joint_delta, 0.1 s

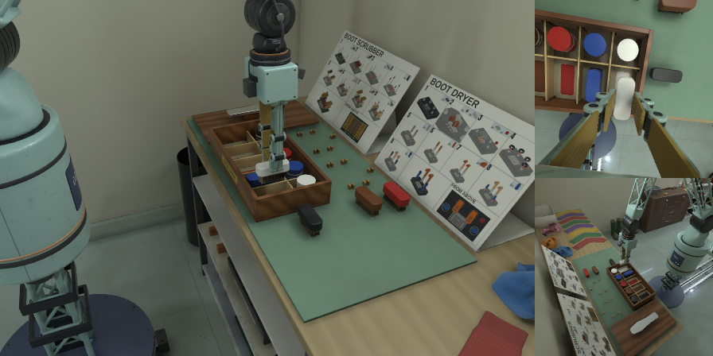R joints 15 38 128 -18 14 2, 600 -181 955, 0 -7 -100, -1 -100 7, 33. Torso joints 222. Base. Camera 229 -1028 1525, 32 76 -56, 92 -39 0

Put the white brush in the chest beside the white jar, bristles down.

R501504500500496501467 B500500500
